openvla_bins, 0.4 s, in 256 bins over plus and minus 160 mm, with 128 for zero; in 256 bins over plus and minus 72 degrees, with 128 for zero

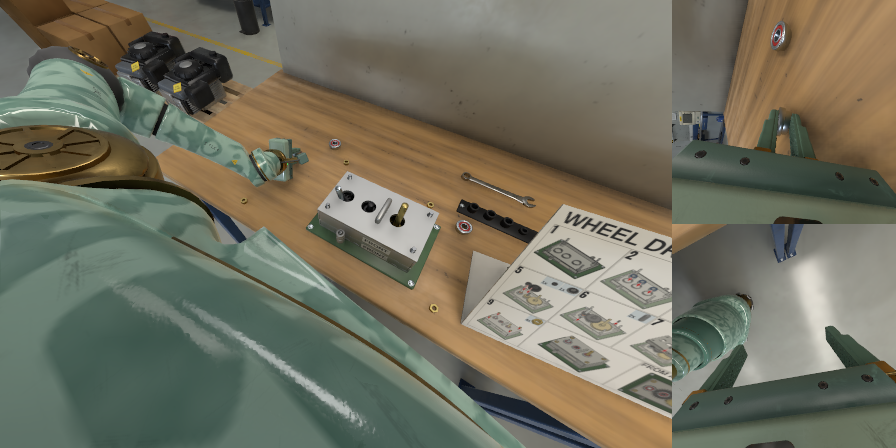R 445 512 178, 1 50 86, 77 55 -32, 110. L -127 -223 718, 28 -42 86, -6 89 46, 17. Base. Head 40 60. Camera 538, 0 -50 -87

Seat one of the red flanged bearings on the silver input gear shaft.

128 128 128 128 128 128 255 128 125 126 128 128 128 66 128 128 128 128 128
